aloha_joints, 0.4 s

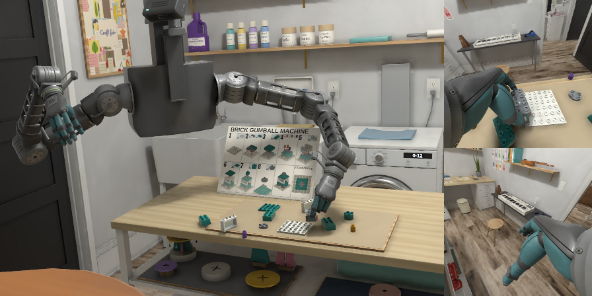R joints -12 60 52 135 82 -93 48, 380 -382 393, 11 41 -91, 97 -26 0, 96, tips 15 -12 123, 21 106 124, 4 106 125, -13 107 122. L joints 55 66 -78 84 121 -43 -30, 534 318 66, -22 -36 -91, -85 53 0, 39, tips 15 -9 124, 15 -82 126, 6 -45 63, -10 -42 56. Torso joints 438. Base. Camera 1935 -416 645, -93 29 -21, 31 95 -7
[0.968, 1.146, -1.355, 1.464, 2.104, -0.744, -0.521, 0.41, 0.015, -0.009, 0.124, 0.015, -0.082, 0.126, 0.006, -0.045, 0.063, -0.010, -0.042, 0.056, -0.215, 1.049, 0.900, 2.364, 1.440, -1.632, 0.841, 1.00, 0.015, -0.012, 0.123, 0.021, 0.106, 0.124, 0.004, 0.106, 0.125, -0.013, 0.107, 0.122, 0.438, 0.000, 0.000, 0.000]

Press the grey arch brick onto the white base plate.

[0.962, 1.083, -1.365, 1.440, 2.133, -0.853, -0.682, 0.25, 0.016, -0.025, 0.123, 0.016, -0.067, 0.124, 0.006, -0.045, 0.063, -0.010, -0.042, 0.056, -0.214, 1.051, 0.900, 2.363, 1.442, -1.632, 0.842, 1.00, 0.015, -0.012, 0.123, 0.021, 0.106, 0.124, 0.004, 0.106, 0.125, -0.013, 0.107, 0.122, 0.437, 0.000, 0.000, 0.000]
